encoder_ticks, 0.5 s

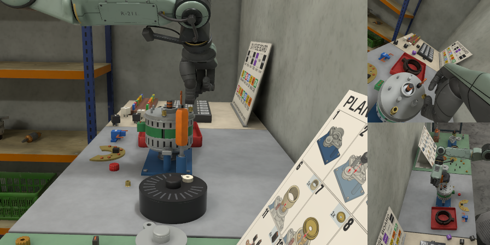R joints 33 34 56 40 -86 -85, 655 -206 156, 4 4 -100, 63 78 6, 7, tips 22 38 129, 24 75 130, 8 53 89, -13 48 79. Torso joints 817. Base. Camera 237 -950 323, 45 86 -25, 89 -46 2
2419,2433,2687,2503,1071,1078,7,22,38,129,24,75,130,8,53,89,-13,48,79,817,0,0,2048

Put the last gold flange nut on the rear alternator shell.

2450,2306,2935,2462,1062,1180,7,22,38,129,23,75,130,8,53,89,-14,48,79,817,0,0,2048
